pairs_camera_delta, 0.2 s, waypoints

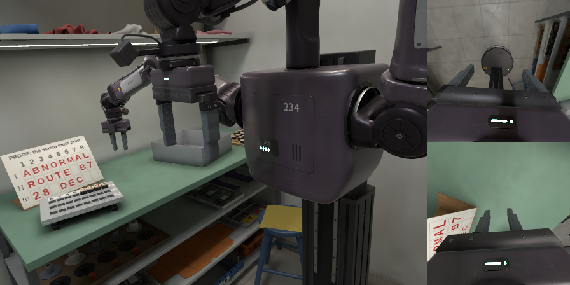R -410 21 1253, 10 96 28, 98 -5 -19, 38. L -40 3 458, 9 96 27, -62 -16 77, 110. Base. Camera 469, -8 -96 -27

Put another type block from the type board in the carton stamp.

R: position x=+4 y=-3 z=+13 rotation rx=-0.7 ry=-8.1 rz=-2.4 | L: position x=+0 y=+0 z=+0 rotation rx=-0.1 ry=+0.0 rz=+0.0 | base forward=+0 left=+0 turn_left=+0.0
